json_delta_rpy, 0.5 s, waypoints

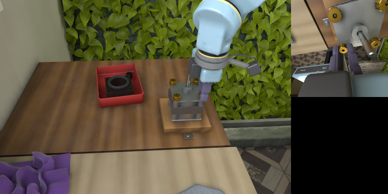R 452 -221 107, 1 0 -100, 0 -100 0, 16. Camera 618 215 463, -5 -77 -63, -100 6 1

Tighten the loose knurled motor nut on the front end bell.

{"arm": {"position": {"x": 7.5, "y": -4.7, "z": 0.0}, "rotation": {"roll": 0.1, "pitch": 0.6, "yaw": -67.5}, "grip": 0.00}}
